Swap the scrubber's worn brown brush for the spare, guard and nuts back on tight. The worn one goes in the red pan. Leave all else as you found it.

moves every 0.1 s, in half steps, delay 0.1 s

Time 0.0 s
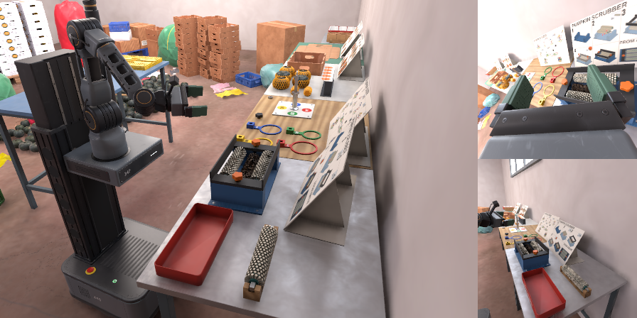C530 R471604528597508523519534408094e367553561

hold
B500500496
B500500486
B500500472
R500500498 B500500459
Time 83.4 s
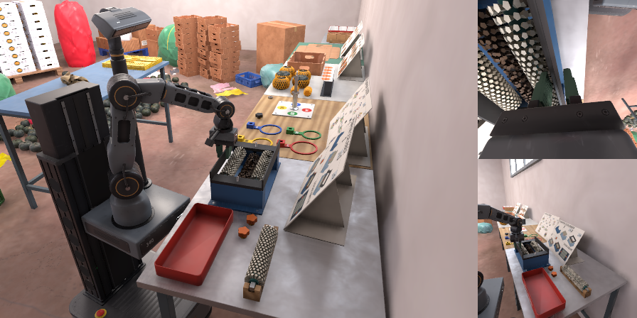C530 R486663535500600500404500529023e411587505

hold
R500500500500500500477
hold
hold
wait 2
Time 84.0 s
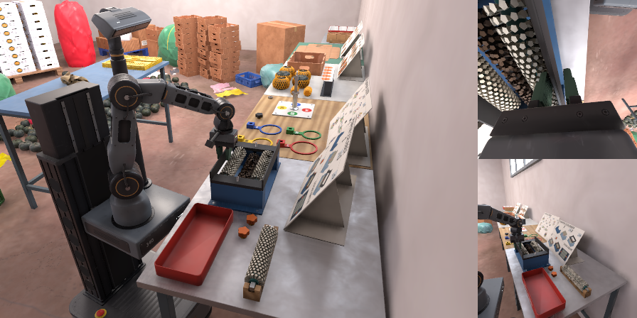C530 R486664535500600500404500529019e411587505

hold
hold
hold
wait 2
R500480498
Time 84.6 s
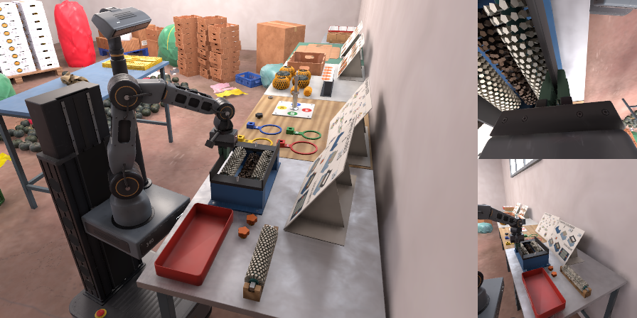C530 R486664535500600500404500529006e411587505

R500460498
R502444498
R501438494
R499446474
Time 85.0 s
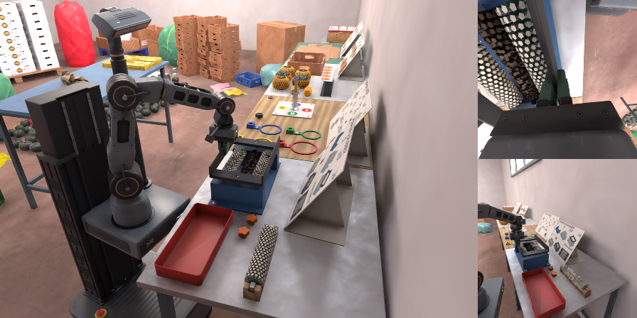C530 R486657535499600500404499529006e410587504

R498464449499500496500
R498482421
R496494401499500496500
R496500391497500495500
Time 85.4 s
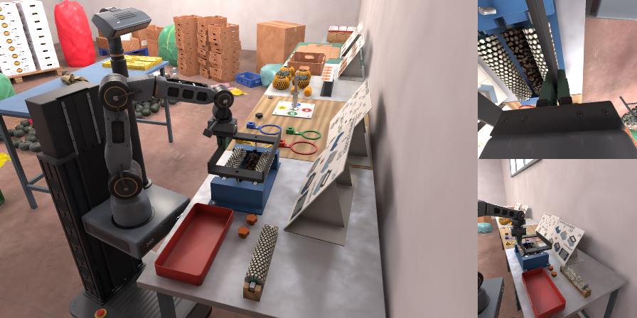C530 R486649524500600500404500529006e405586501

R495502387497500495500
R495500389497500495500
R495500389
R495500389497502495500
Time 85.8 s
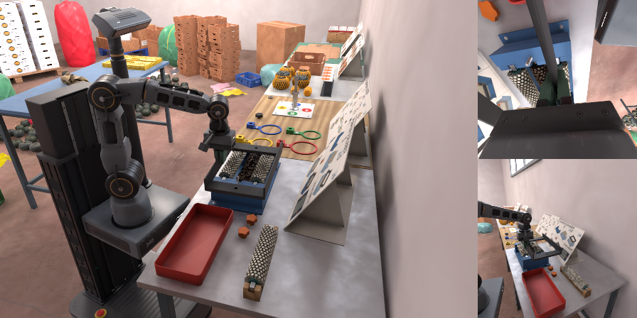C530 R485650500502600500404502528006e399586500

R497500388
R497500388497500495500
R497500388
R495500389497500495500
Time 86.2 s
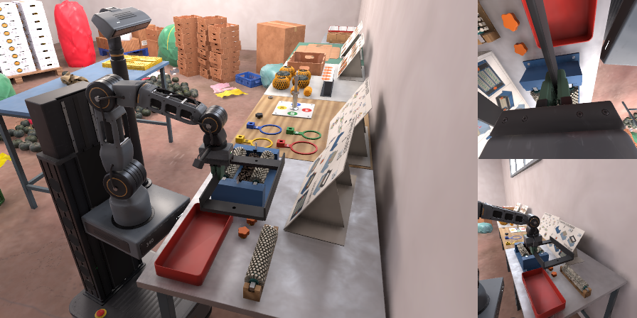C530 R484650476504600500404504528006e401586500

R497500388
R499502388495502495500
R503502387
R514504389497500495500
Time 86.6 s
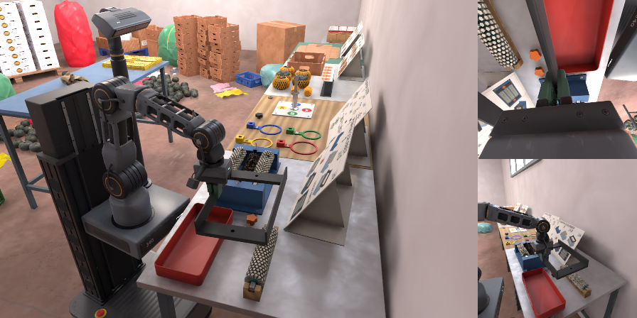C530 R483651452506600499404507529006e407586495

R529510392
R549518400497500495500
R566522413
R584526432497500495500
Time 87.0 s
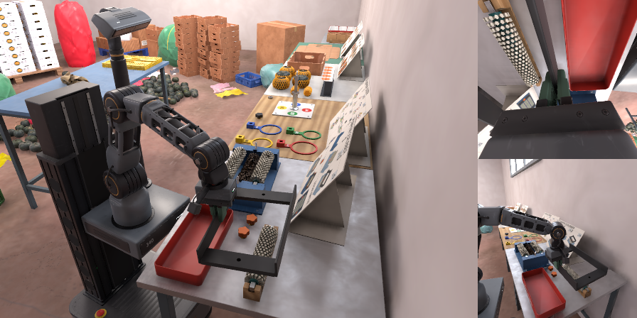C530 R488653429508600498405508528006e419590484

R597528447
R603530464
R605534472
R603542475
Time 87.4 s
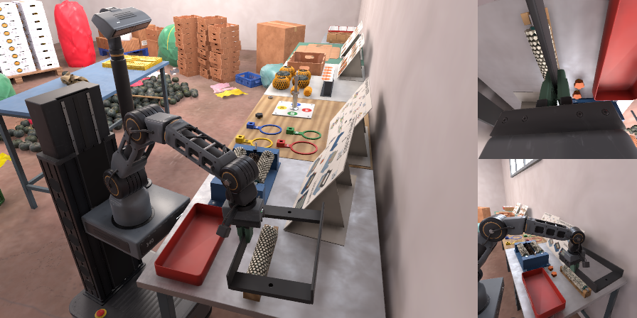C530 R507659417509600497405510529006e436601471

R596552478500500500500
R569570486501500506500
R541584491504500511500
R522574496504500509500
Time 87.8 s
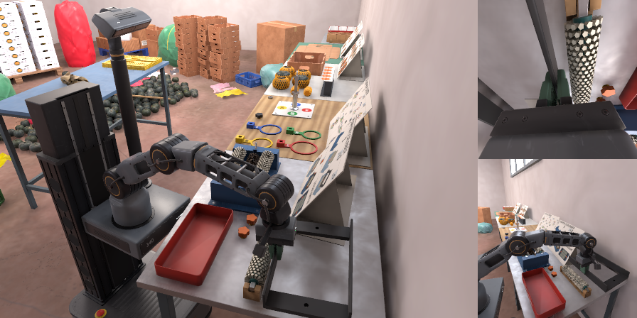C530 R525671412506600498404506529006e453621462

R512554498501500506500
R506532501
R504522501
R502510500
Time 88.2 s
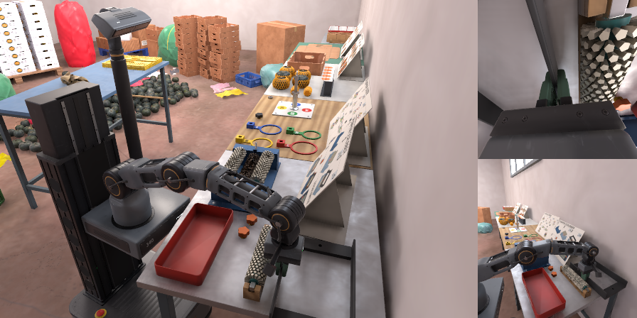C530 R528684412499600500404499529006e458632459

hold
R500500500
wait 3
R500502500
hold
hold
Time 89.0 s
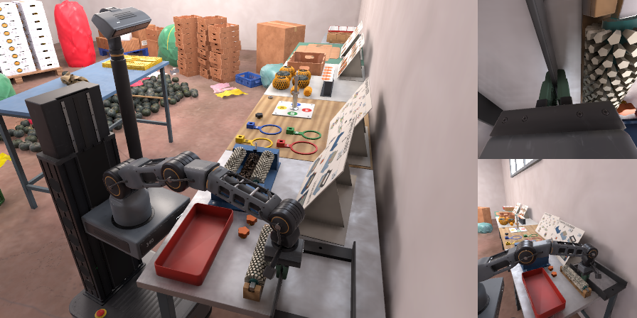C530 R529686411500600499404501529006e458632460

R498502502502500502520
hold
hold
R500502500
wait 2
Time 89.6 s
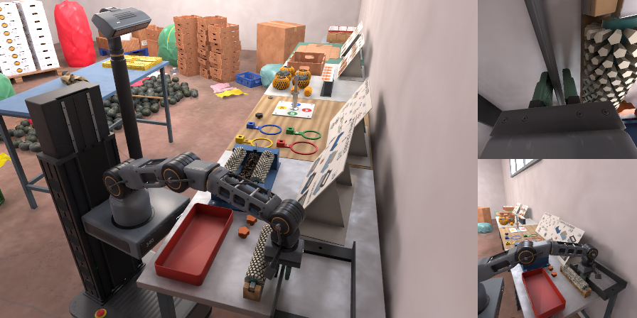C530 R529686412500600500404500529025e459632459

hold
hold
R500482500499500494500
R500460500496500489500
R499432504494500483500
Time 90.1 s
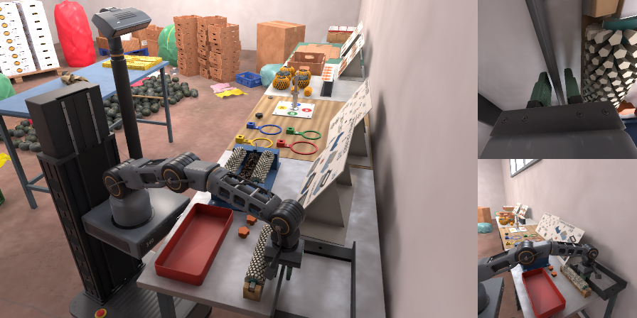C530 R529685412501600500404501529026e458631459

R498418511494500479534
R485422534493500475500
R469438559493500475500
R459450580494500479500
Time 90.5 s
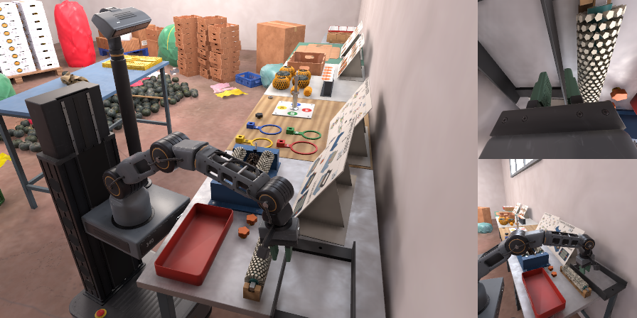C530 R528670415517598495406517528026e449614465

R457462590494500481500
R458472594495500485500
R459476598498500488500
R463480598498500492500
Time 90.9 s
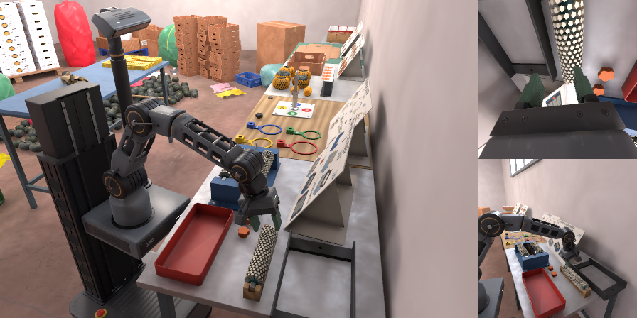C530 R519660434532594490410533527057e431595481

R463482599499500494500
R464484601499500494500
R464484601499500494500
R466484601499500494500
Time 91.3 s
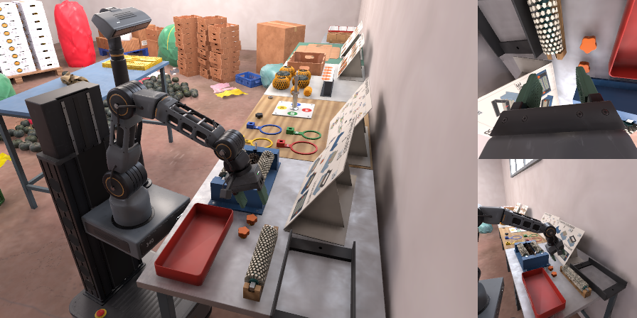C530 R511656455538592488412540526060e416588493

R466488601499500494500
R464490603499500494500
R466494601499500494500
R468498603499498494500
